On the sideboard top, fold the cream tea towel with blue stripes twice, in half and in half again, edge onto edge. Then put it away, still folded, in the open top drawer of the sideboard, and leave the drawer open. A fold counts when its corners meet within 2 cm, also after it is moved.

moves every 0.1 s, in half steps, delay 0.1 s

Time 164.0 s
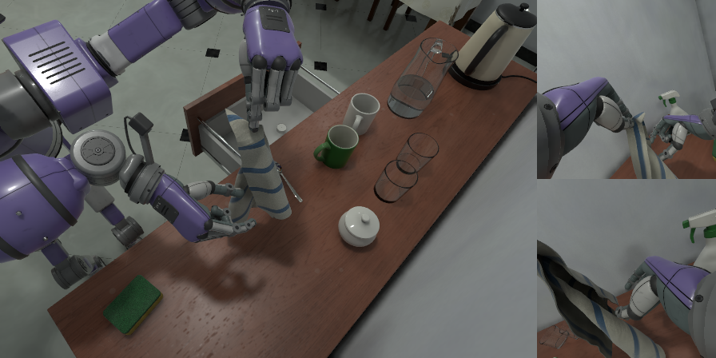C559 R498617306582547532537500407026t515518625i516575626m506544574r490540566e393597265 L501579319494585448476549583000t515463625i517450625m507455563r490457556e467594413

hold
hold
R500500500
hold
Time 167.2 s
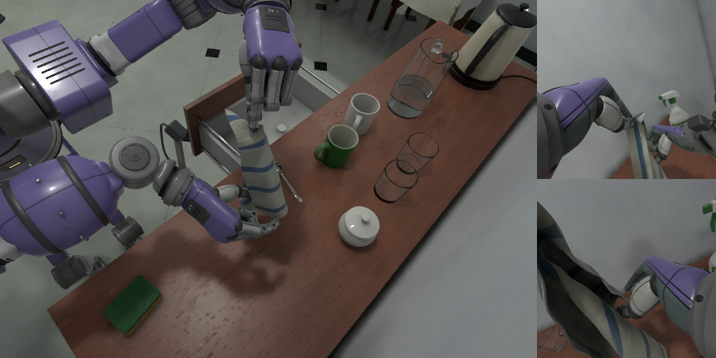C559 R509622307582547533537500407021t515522625i515572626m506543575r490540567e399602272 L501579319494585448476549583000t515463625i517450625m507455563r490457556e467595413

hold
hold
hold
hold
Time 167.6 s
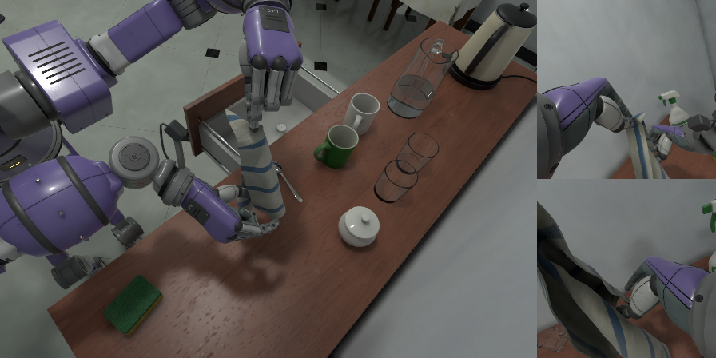C559 R509622307582547533537500407021t515522625i515572626m506543575r490540567e399602272 L501579319494585448476549583000t515463625i517450625m507455563r490457556e467595413

hold
hold
hold
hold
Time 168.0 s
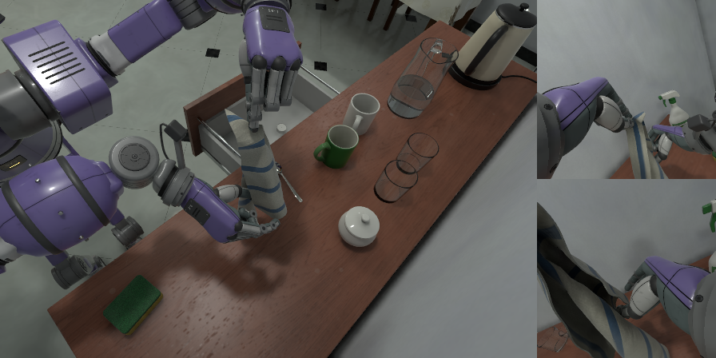C559 R509622307582547533537500407021t515522625i515572626m506544575r490540567e399602272 L501579319494585448476549583000t515463625i517450625m507455563r490457556e467595413

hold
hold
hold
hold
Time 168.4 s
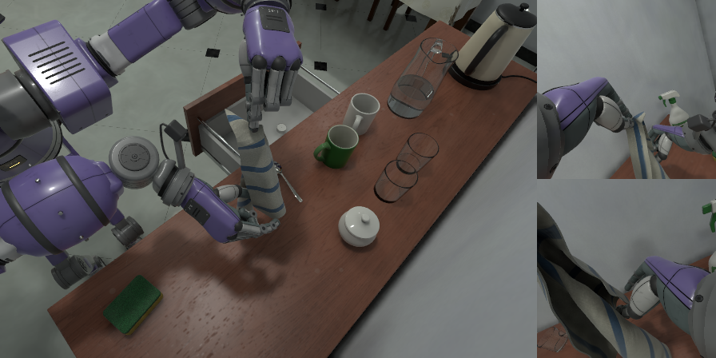C559 R509622307582547533537500407021t515522625i515572626m506544575r490540567e399602272 L501579319494585448476549583000t515463625i517450625m507455563r490457556e467595413

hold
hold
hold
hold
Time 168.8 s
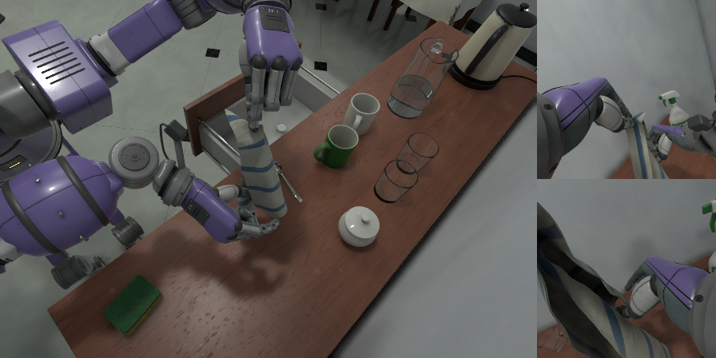C559 R509622307582547533537500407021t515522625i515572626m506543575r490540567e399602272 L501579319494585448476549583000t515463625i517450625m507455563r490457556e467595413

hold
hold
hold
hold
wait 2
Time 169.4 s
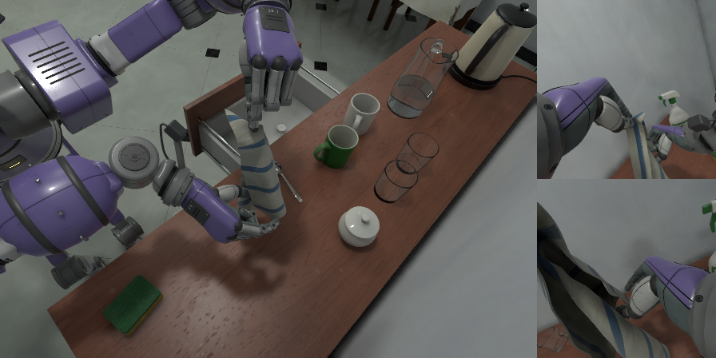C559 R509622307582547533537500407021t515522625i515572626m506543575r490540567e399602272 L501579319494585448476549583000t515463625i517450625m507455563r490457556e467595413

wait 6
Rt500506500i500494500
hold
Rt500506500i500494500
Rt500505500i501493500
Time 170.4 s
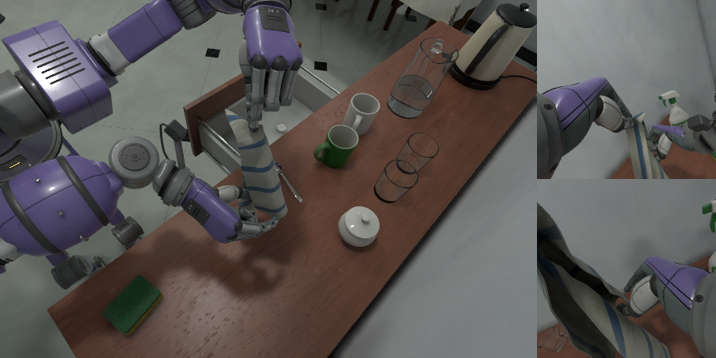C559 R509622307582547533537500407013t515527625i515567626m506543575r490540567e399602272 L501579319494585448476549583000t515463625i517450625m507455563r490457556e467595413

Rt500505500i501494500
Rt500505500i501493500
Rt500505500i500494500
Rt500505500i500494500
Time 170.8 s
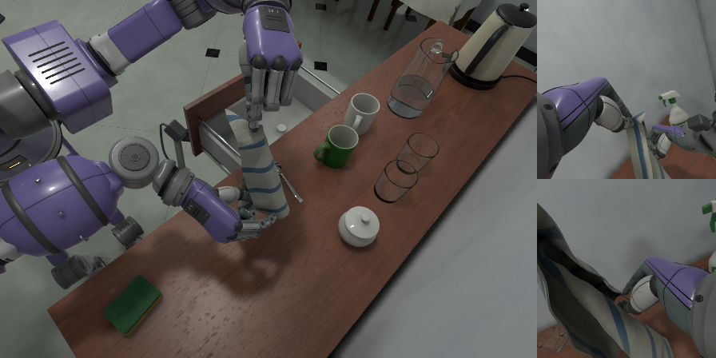C559 R509622307582547533537500407003t515533625i516559626m506543575r490540567e399602272 L501579319494585448476549583000t515463625i517450625m507455563r490457556e467595413

Rt500505500i501493500
Rt500506500i501493500
Rt500506500i501493499
Rt500506500i501493498
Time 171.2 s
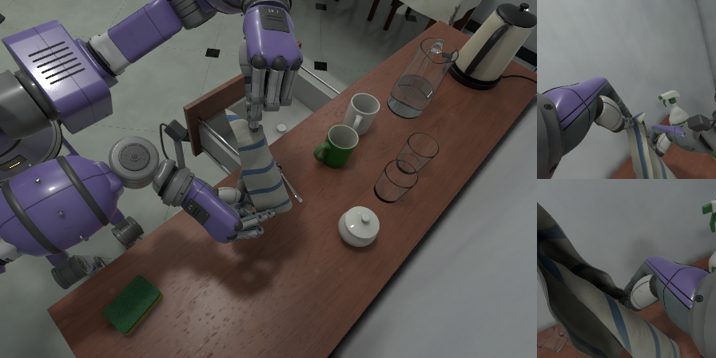C559 R509622307582547533537500407000t515538625i517553626m506543575r490540567e399602272 L501579319494585448476549583000t515463625i517450625m507455563r490457556e467595413

Rt500508499
Rt500506499i501497499
Rt500509497i501492497m500500499r500500499
Rt501513495i502487495m500500497r500500497
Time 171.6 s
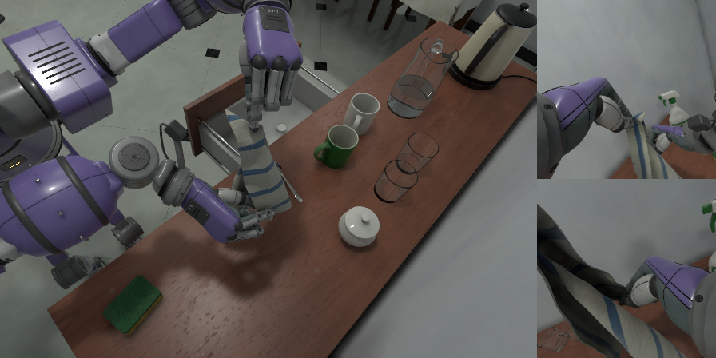C559 R509622307582547533537500407000t515539626i517553626m506544574r490540566e399602272 L501579319494585448476549583000t515463625i517450625m507455563r490457556e467595413

Rt501516494i502485494
Rm500500497r500500497
Rt501518494i503486494m500500497r500500497
Rm500500497r500500497
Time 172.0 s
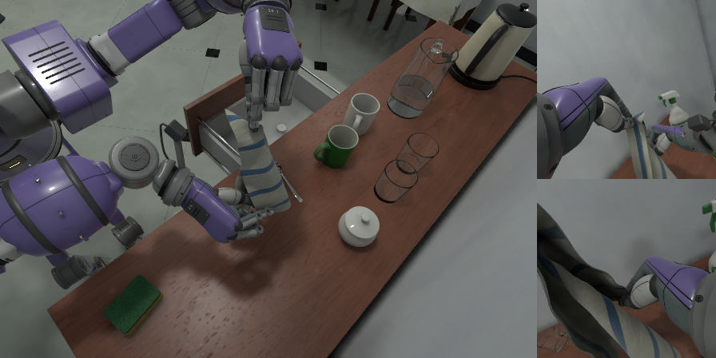C559 R509622307582547533537500407000t516539625i517552626m506544571r490540563e399602272 L501579319494585448476549583000t515463625i517450625m507455563r490457556e467595413

Rm500500497r500500497
Ri500485494m500500497r500500497
Rm500500497
Rm500500497r500501497
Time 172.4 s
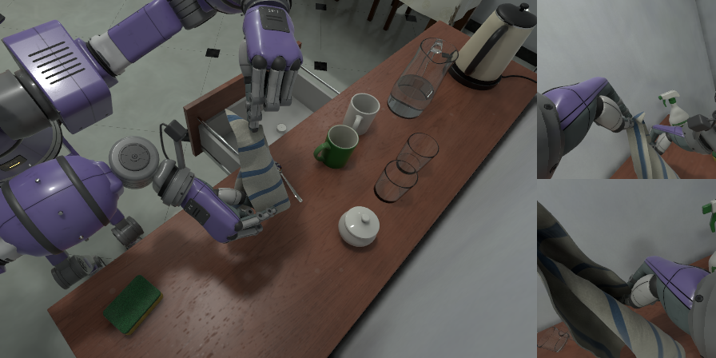C559 R509622307582547533537500407000t514541625i520551626m506544567r490540559e399602272 L501579319494585448476549583000t515463625i517450625m507455563r490457556e467595413

Rm500500497
hold
Rm500501498r500501499
hold
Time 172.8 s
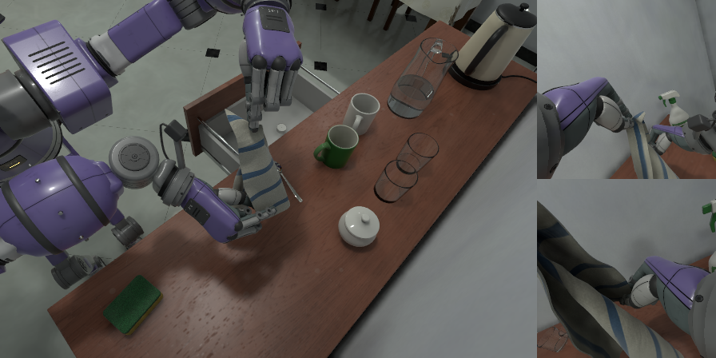C559 R509622307582547533537500407000t514541625i520551626m506544564r490541557e399602272 L501579319494585448476549583000t515463625i517450625m507455563r490457556e467595413

Rm500501499r500501499
Rr500501499
hold
hold
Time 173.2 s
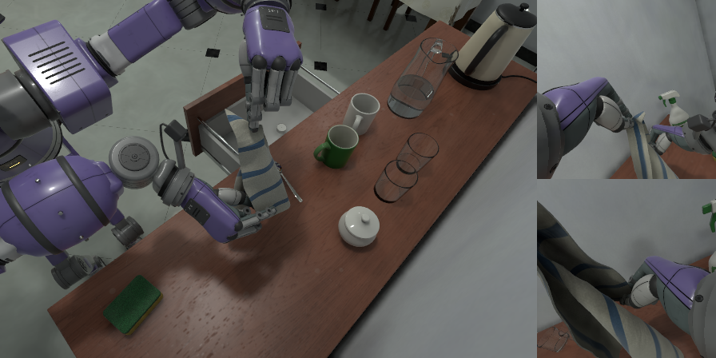C559 R509622307582547533537500407000t514541625i520551626m506545563r490543556e399602272 L501579319494585448476549583000t515463625i517450625m507455563r490457556e467595413

hold
hold
hold
hold
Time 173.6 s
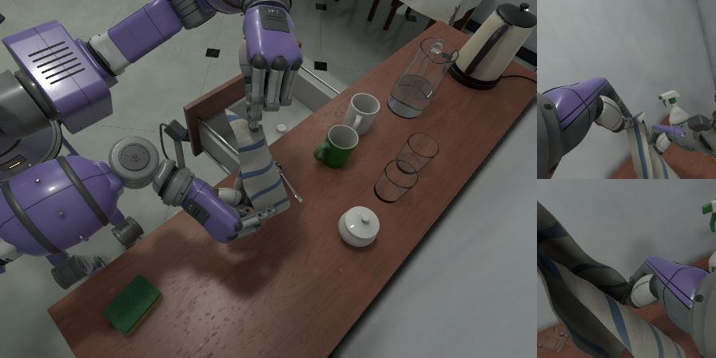C559 R509622307582547533537500407000t514541625i520551626m506545563r490543556e399602272 L501579319494585448476549583000t515463625i517450625m507455563r490457556e467595413

hold
hold
hold
hold
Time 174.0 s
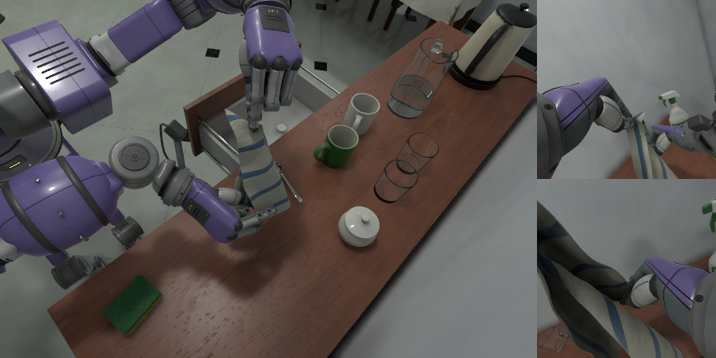C559 R509622307582547533537500407000t514541625i520551626m506545563r490543556e399602272 L501579319494585448476549583000t515463625i517450625m507455563r490457556e467595413

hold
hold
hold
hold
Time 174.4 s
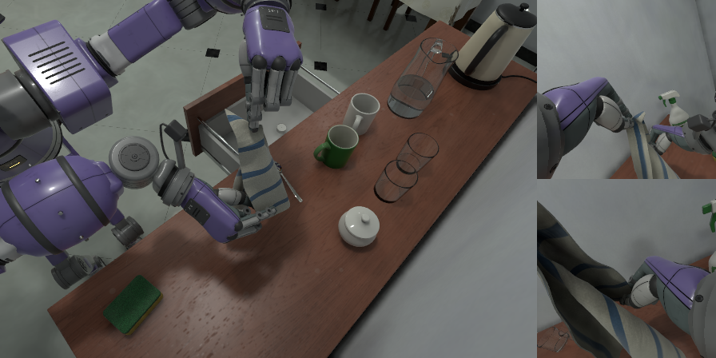C559 R509622307582547533537500407000t514541625i520551626m506545563r490543556e399602272 L501579319494585448476549583000t515463625i517450625m507455563r490457556e467595413

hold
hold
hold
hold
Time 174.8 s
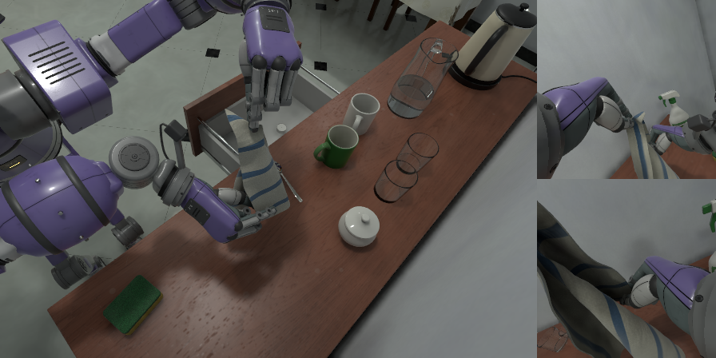C559 R509622307582547533537500407000t514541625i520551626m506545563r490543556e399602272 L501579319494585448476549583000t515463625i517450625m507455563r490457556e467595413

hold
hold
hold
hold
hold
